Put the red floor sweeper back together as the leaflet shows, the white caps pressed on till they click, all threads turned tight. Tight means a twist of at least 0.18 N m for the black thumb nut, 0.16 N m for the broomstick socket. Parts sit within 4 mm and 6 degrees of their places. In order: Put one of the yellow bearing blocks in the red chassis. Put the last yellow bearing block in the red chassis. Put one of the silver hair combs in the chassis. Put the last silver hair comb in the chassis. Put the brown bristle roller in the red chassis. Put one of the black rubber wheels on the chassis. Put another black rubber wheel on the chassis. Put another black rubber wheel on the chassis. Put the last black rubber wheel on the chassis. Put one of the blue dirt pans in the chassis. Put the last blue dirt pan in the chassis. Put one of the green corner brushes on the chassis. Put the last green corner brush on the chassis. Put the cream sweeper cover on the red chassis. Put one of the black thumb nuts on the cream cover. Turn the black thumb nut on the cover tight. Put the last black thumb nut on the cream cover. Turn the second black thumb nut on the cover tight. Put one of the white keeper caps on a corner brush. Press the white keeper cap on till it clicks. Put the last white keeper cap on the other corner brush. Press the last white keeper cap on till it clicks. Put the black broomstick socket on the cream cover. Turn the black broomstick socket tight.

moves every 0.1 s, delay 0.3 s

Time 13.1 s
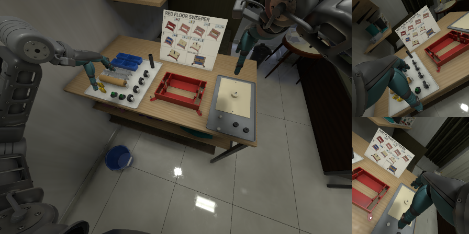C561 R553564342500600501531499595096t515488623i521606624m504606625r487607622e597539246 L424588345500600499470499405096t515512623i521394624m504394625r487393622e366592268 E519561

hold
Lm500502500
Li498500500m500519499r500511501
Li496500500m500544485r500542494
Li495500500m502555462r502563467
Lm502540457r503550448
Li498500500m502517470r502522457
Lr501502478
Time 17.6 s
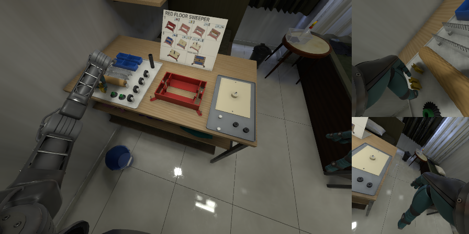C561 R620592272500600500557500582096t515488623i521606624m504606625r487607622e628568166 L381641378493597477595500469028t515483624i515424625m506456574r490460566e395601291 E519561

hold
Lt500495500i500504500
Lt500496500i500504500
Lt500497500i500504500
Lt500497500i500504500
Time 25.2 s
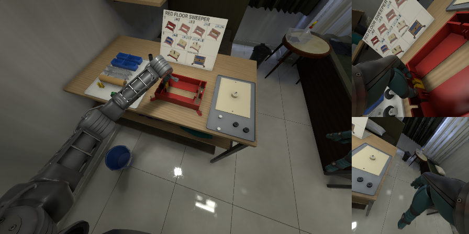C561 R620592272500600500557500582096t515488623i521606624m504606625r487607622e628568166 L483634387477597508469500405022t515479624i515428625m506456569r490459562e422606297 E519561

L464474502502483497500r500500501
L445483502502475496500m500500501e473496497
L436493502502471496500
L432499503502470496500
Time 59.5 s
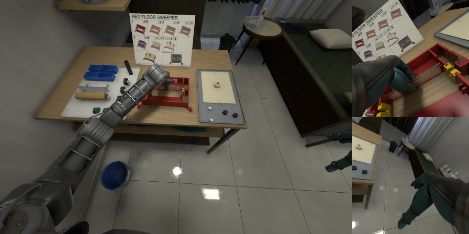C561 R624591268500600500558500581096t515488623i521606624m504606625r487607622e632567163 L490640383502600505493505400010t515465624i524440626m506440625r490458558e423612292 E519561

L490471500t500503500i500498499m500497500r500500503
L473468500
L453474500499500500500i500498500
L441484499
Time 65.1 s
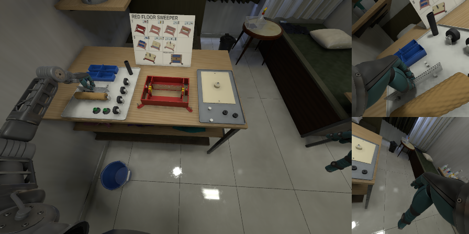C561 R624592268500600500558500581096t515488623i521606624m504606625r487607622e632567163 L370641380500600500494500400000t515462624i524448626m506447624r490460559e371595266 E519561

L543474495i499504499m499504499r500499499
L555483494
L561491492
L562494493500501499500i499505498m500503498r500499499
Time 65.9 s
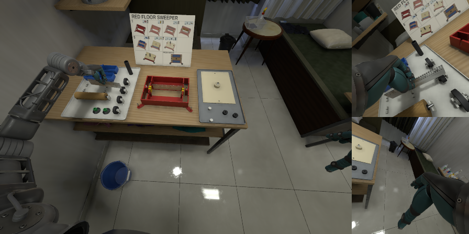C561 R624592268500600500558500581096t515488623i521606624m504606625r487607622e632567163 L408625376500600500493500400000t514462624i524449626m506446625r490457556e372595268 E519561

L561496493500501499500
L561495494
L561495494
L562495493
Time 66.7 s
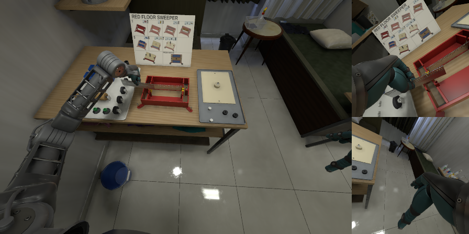C561 R624592268500600500558500581096t515488623i521606624m504606625r487607622e632567163 L456621370500600500492500400000t514462624i524449626m506446625r490457556e395606284 E519561

L554503494
L545507495
L529513497
L515515498
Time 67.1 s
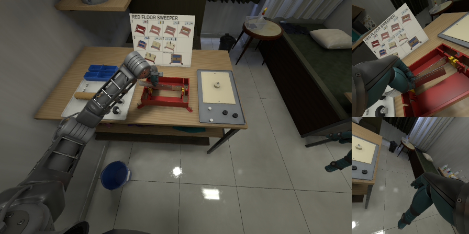C562 R621593269500600500559500581096t515488623i521606624m504606625r487607622e628568163 L478622369500600500491500400000t514462624i524449626m506446625r490457556e408609292 E519561

L505511499
hold
hold
hold
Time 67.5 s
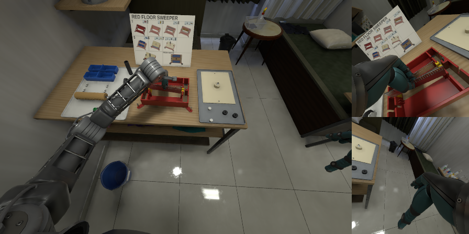C562 R621593269500600500559500581096t515488623i521606624m504606625r487607622e628568163 L486627368500600500491500400000t514462624i524449626m506446625r490457556e414611293 E519561

hold
L500501500501498500500
L500501500502495500500
L500502500503494500500
L500502500503494500500
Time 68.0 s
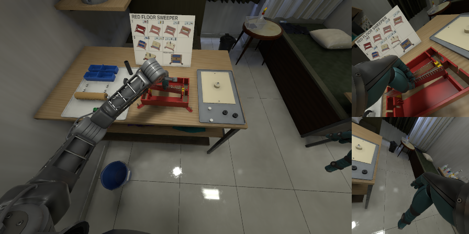C562 R621593269500600500559500581096t515488623i521606624m504606625r487607622e628568163 L486627368500600500491500400000t514462624i524449626m506446625r490457556e414611293 E519561

L500502500503494500500
L500501500503494500500
L500502500502496500500
L500504500
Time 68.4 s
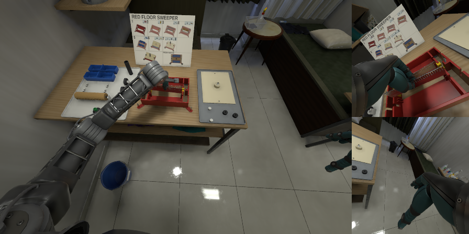C562 R621593269500600500559500581096t515488623i521606624m504606625r487607622e628568163 L486628368500600504500504400000t514462624i524449626m506446625r490457556e415613292 E519561

L500505500
L500506500
L500506500
L500506500
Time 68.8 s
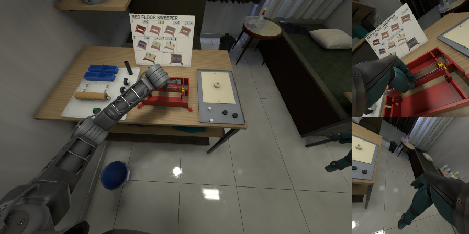C562 R621593269500600500559500581096t515488623i521606624m504606625r487607622e628568163 L486629368499600507505507400000t514462624i524449626m506446625r490457556e415614292 E519561

L500505500
L500505500
hold
hold
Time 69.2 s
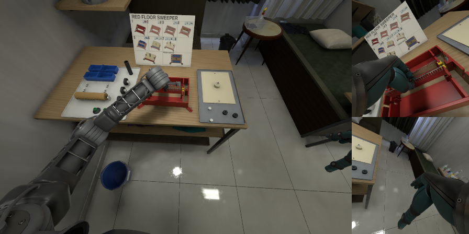C561 R624592268500600500558500581096t515488623i521606624m504606625r487607622e632567163 L489631367499600507505507400000t514462624i524449626m506446625r490457556e418613290 E519561

hold
hold
L500500500500499500500
hold
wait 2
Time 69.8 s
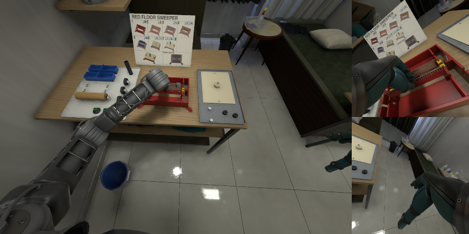C562 R621593269500600500559500581096t515488623i521606624m504606625r487607622e628568163 L486633368499600507504507400000t514462624i524449626m506446625r490457556e415615291 E519561

hold
L500501500
L500502500
L500503500
hold
L500502501
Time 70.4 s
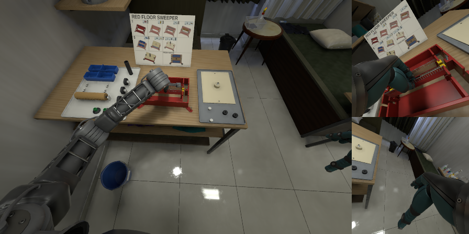C562 R621593269500600500559500581096t515488623i521606624m504606625r487607622e628568163 L486633368499600507505507400000t514462624i524449626m506446625r490457556e415615291 E519561

L500502501
L500502500
hold
hold
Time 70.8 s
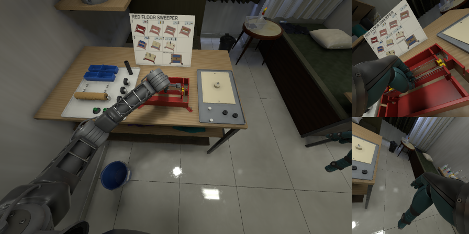C562 R621593269500600500559500581096t515488623i521606624m504606625r487607622e628568163 L486634368499600507505507400000t514462624i524449626m506446625r490457556e415615290 E519561

L500500500t502491497i499503499m500504498
hold
hold
L500501500
L500503500
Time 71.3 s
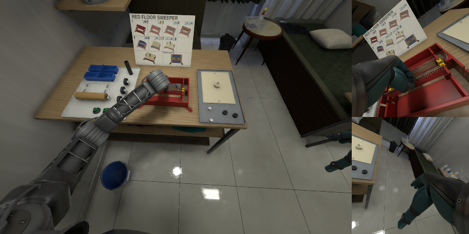C562 R621593269500600500559500581096t515488623i521606624m504606625r487607622e628568163 L486635368499600507505507400000t515461624i524448626m506446625r490457556e415615290 E519561

L500505500
L500506500
L500506500e497499500
L500506500
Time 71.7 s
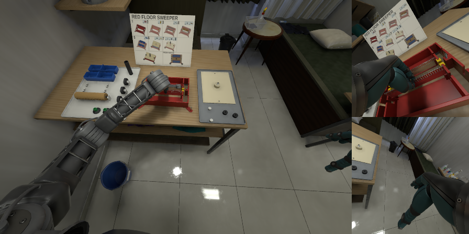C562 R621593269500600500559500581096t515488623i521606624m504606625r487607622e628568163 L486636368499600507505507400000t515461624i524448626m506446625r490457556e415616290 E519561

L500505501
L500506500
L500506500
L500506500
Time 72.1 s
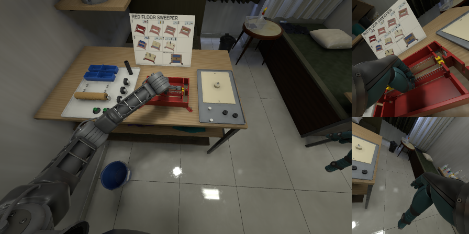C561 R624592268500600500558500581096t515488623i521606624m504606625r487607622e632567163 L488637367499600507506507400000t515461624i524448626m506446625r490457556e417614288 E519561

L499505500
L500505500
L500504500
hold
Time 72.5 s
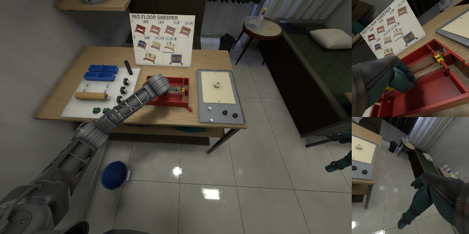C561 R624592268500600500558500581096t515488623i521606624m504606625r487607622e632567163 L488639367499600507506507400000t515461624i524448626m506446625r490457556e417615288 E519561

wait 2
Lt501496499i499502499m500502499
L500500500t499500500i500501500m500501500
Lt500502500i500498500m500498500
Lt500504500i500496500m500496500
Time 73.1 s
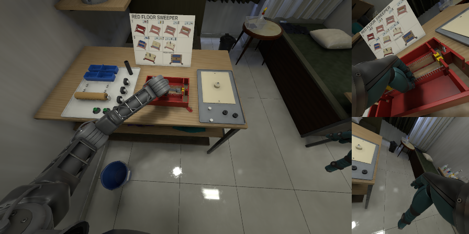C561 R624592268500600500558500581096t515488623i521606624m504606625r487607622e632567163 L489641367499600507506507400000t515461624i524448626m506446625r490457556e417616287 E519561

Lt501506500i500494499m500493500r500501502
Li500491500m500495500r500501505
Lt500501500i500494500r500501506
Lr500501506
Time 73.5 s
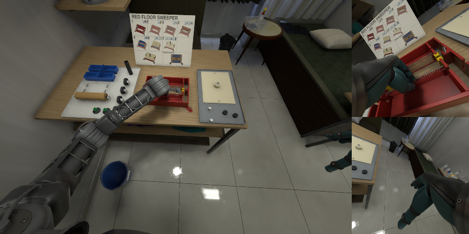C561 R624592268500600500558500581096t515488623i521606624m504606625r487607622e632567163 L488640367499600507506507400005t514465624i524446626m507443625r490457556e417616287 E519561

L500494500t500499500r500501505
L500482500r500501504
L491472500t500512500i500488500m500488500
L475467500500501500500t500522500i499481500m500480500
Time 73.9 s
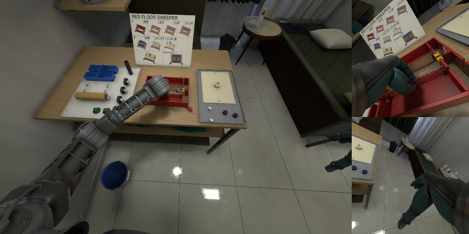C561 R624592268500600500558500581096t515488623i521606624m504606625r487607622e632567163 L488640367499600507506507400013t515467624i524439626m507439625r490459563e417616288 E519561

L457473499i500481500m500481500
L444482499499501500500
L438492498498502500500
L436496498e449486479
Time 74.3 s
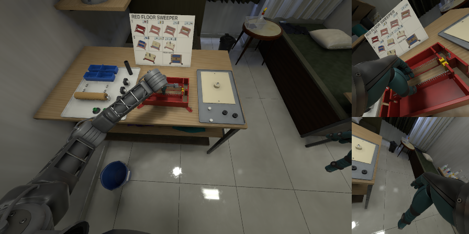C561 R624592268500600500558500581096t515488623i521606624m504606625r487607622e631567163 L482629367500600507505507400042t515482625i524425626m507424625r490460566e410612288 E519561

L435498498499502500500
L435498499499502500500
L436499498498502500500
L436499498498502501500
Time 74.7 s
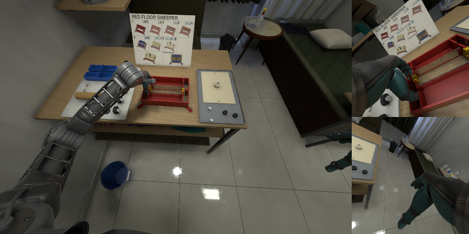C561 R624592268500600500558500581096t515488623i521606624m504606625r487607622e632567163 L457626366500600505503505400057t515489624i524418626m507418625r490460566e390607279 E519561

L436499499499502501500
L435499499499502500500
L441499498
L451499499499501500500
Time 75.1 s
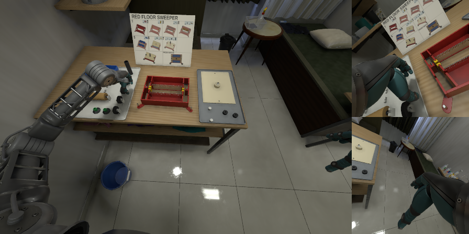C561 R624591268500600500558500581096t515488623i521606624m504606625r487607622e632567163 L430625365500600503500503400057t515489624i524417626m507418625r490460566e373597268 E519561

L459500499499501500500e483455484
Re501500500 L462501499499502500500e487434488
L458500499499502500500e494423491
L452499499e500437492
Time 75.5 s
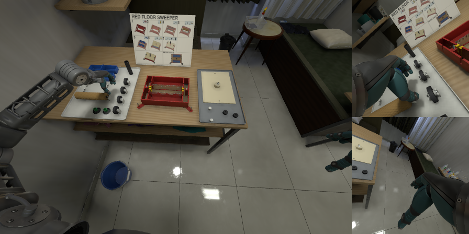C561 R624592268500600500558500581096t515488623i521606624m504606625r487607622e632567163 L407625365500600502498502400057t515489624i524417626m507418625r490460566e363580258 E519561

L451502499499500500500e502463494
L451507499499501500500
L459512499
L473516499
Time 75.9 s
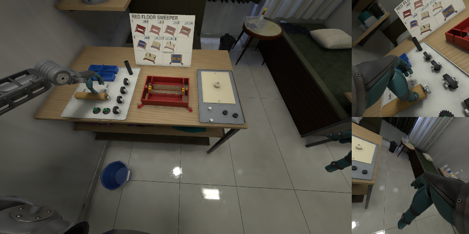C561 R624592269500600500558500581096t515488623i521606624m504606625r487607622e632567163 L389625364500600501495501400057t515489624i524417626m507418625r490460566e361555255 E519561

L488515499
L497509499
hold
hold
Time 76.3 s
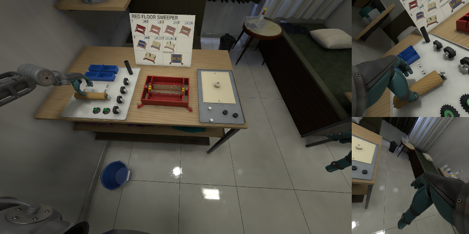C561 R624591268500600500558500581096t515488623i521606624m504606625r487607622e632567163 L374630364500600500494500400057t515489624i524417626m507418625r490460566e361556254 E519561

hold
L499504501
L498508501
L498512501
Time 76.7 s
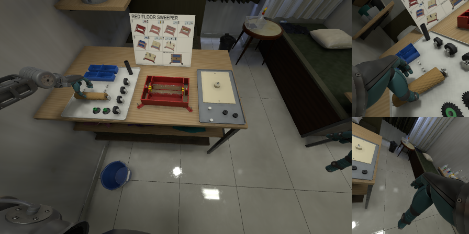C561 R624591268500600500558500581096t515488623i521606624m504606625r487607622e632567163 L374631364500600500494500400057t515489624i524417626m507418625r490460566e361556254 E519561

L498514501
L499515501
L500515500
L500512500
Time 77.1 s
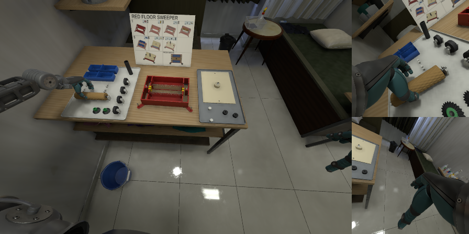C561 R624591268500600500558500581096t515488623i521606624m504606625r487607622e632567163 L373636364500600500494500400057t515489624i524417626m507418625r490460566e361559255 E519561

L500509500
L500504500
hold
hold
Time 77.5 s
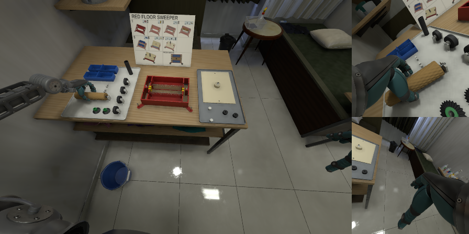C561 R624591268500600500558500581096t515488623i521606624m504606625r487607622e632567163 L373641364500600500494500400057t515489624i524417626m507418625r490460566e360563255 E519561

Lt500493500i500506500m500506500
Lt500487500i500512500m500512500
Lt500488500i500512500m500512500
Lt501492499i499503499m500503499
Lt502479495i498507498m499506497r500500497
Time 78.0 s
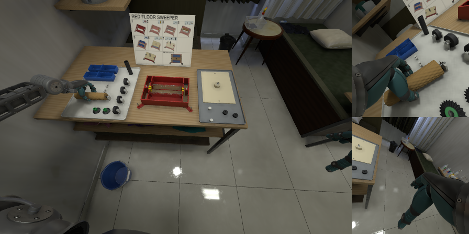C561 R624591268500600500558500581096t515488623i521606624m504606625r487607622e632567163 L373641364500600500494500400042t515482624i524425626m507425625r490460566e360563255 E519561

Lt503466490i498513496m499512495
Lt503466489i498516496m499515495r500500497
Lt504465489i499519496m499518495r500500497
hold
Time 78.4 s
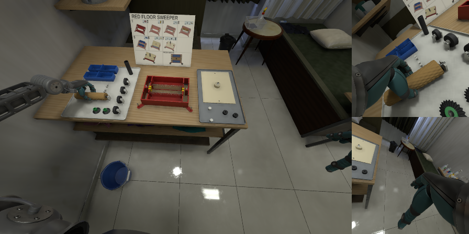C561 R624591268500600500558500581096t515488623i521606624m504606625r487607622e632567163 L373641364500600500494500400040t515480624i523425625m506425625r490460564e360563255 E519561

Lr500500497
Li498517496m500516495r500500497
L499499500t503467489i498516496m500515495
L500490500t503468490i498515496m500514495r500499498
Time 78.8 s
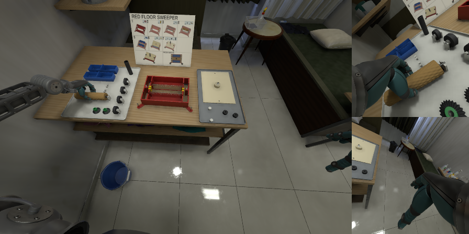C561 R624591268500600500558500581096t515488623i521606624m504606625r487607622e632567163 L373641364500600500494500400039t515480624i524426625m506426625r490460560e360563255 E519561

L501479500t503469491r500499498
L504467501t503470491i499515497
L510461501r500499499
L525459503
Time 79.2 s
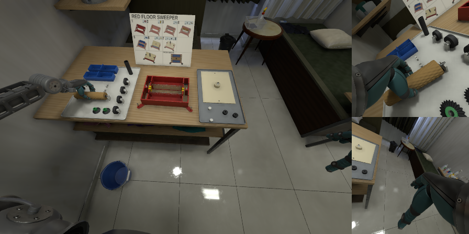C561 R624591268500600500558500581096t515488623i521606624m504606625r487607622e632567163 L373637364500600500494500400039t515480624i524426625m507426625r490459557e360560255 E519561

L538464504e502495503
L540478504499501500500e501507505
L533490503
L528497502t502471492i498514497m499514496r499499499e499537507
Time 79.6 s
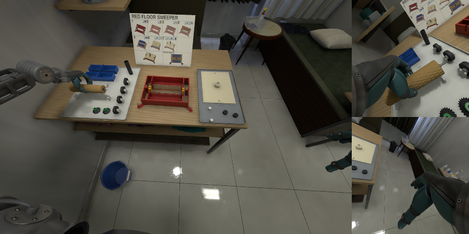C561 R624591268500600500558500581096t515488623i521606624m504606625r487607622e632567163 L383621365500600500494500400039t515480624i524426625m507426625r490458556e361555254 E519561

L527497502e500561507
L534498503501500499500m499513496e509573513
L546498505t503472492e518564520
L553499506e524547526
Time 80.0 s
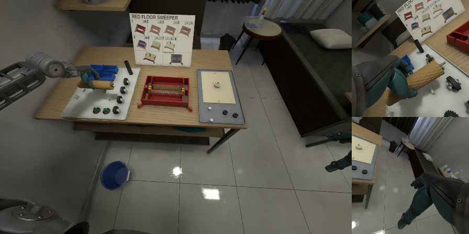C561 R624592268500600500558500581096t515488623i521606624m504606625r487607622e632567163 L395619366500600499494499400039t514480624i524426625m507426625r489457555e361570257 E519561

L557500506
L558500506t503471491m499514495
L559500505
L559500505
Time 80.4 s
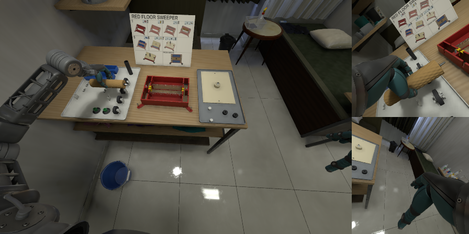C561 R624591268500600500558500581096t515488623i521606624m504606625r487607622e632567163 L419618369500600500494500400039t515480624i524426625m506426625r489457555e370591267 E519561

L559500506t503470491i499515497
L559501506
L559501506500501500500
L559501505
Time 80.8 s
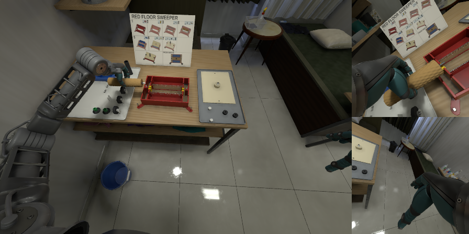C561 R624591268500600500558500581096t515488623i521606624m504606625r487607622e632567163 L440618371500600500493500400039t515480624i524426625m506426625r489457555e384601279 E519561

L559500505
L559503505
L557507506
L551514505
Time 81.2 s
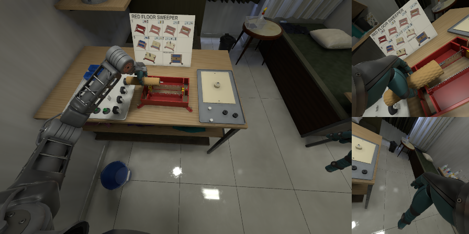C561 R624591268500600500558500581096t515488623i521606624m504606625r487607622e632567163 L465618373500600500493500400039t515480624i524425626m506426625r489457555e402605289 E519561

L540520504
L526524502e516506501
L512523501501500499500e505506498
L504516500
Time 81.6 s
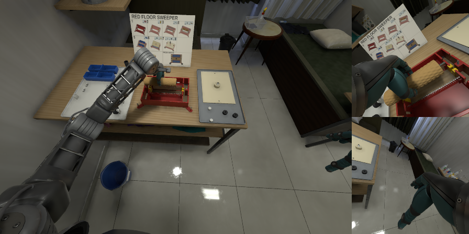C561 R624591268500600500558500581096t515488623i521606624m504606625r487607622e632567163 L487625375500600499492499400039t515480624i524425626m506426625r489457555e418607294 E519561

L500508500
hold
hold
hold
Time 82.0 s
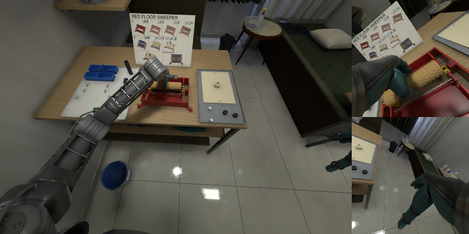C561 R624591268500600500558500581096t515488623i521606624m504606625r487607622e632567163 L489631375500600500492500400039t515480624i524425626m506426625r489457555e420608293 E519561

L500501500
L500502499500501500500
L500503499
L500504499500501500500
L500504500t502470491m500515495
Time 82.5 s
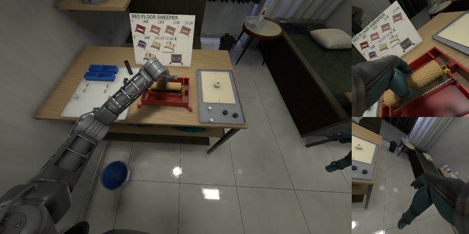C561 R624591268500600500558500581096t515488623i521606624m504606625r487607622e632567163 L489631375500600500492500400039t515480624i524425626m506426625r489457555e419609293 E519561

L500505500
L500505500
L500505500
L500504500
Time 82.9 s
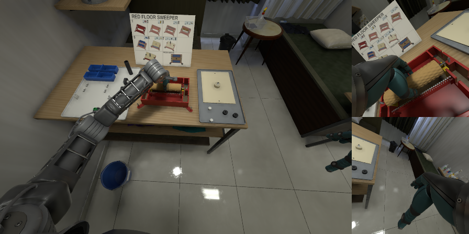C561 R624591268500600500558500581096t515488623i521606624m504606625r487607622e632567163 L489633375500600500491500400039t514480624i524426626m506426625r489457555e419609292 E519561

L500504500
L500503500
L500503500
hold
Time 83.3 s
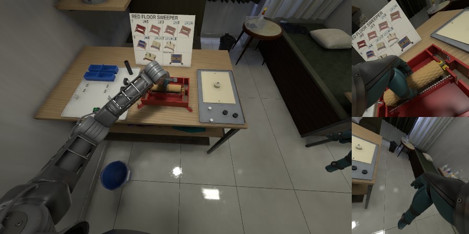C561 R624591268500600500558500581096t515488623i521606624m504606625r487607622e632567163 L489635375500600500491500400039t514480624i524426626m506426625r489457555e419610292 E519561

hold
Lt501477495i499511498m500511497
Lt500492499i500504499m500504499
Lt500501500i500499500m500499500
L500502500t500503500i500497500m500497500
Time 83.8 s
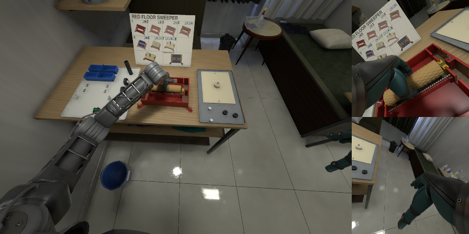C561 R624591268500600500558500581096t515488623i521606624m504606625r487607622e632567163 L489635375500600500491500400039t514480624i524426626m507426625r489457555e419610292 E519561

Lt500504500i500495500m500495500
Lt500506500i500495500m500494500r500502504
Lt501506500i500498500m500498500r501503506
Lt501506500r501502508
